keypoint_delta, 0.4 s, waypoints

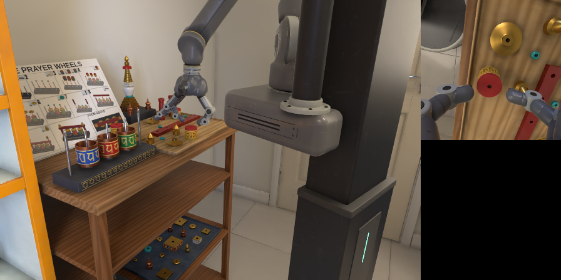R -66 330 1095, -4 100 2, -93 -4 36, 47, tips 0 -37 160, 30 121 161, 0 33 160, -30 120 161. Base. Camera 396, 1 34 94, 100 -2 0

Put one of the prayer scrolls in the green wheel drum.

R500517500496499501505499498t500501497i500504496m500501500r500504496
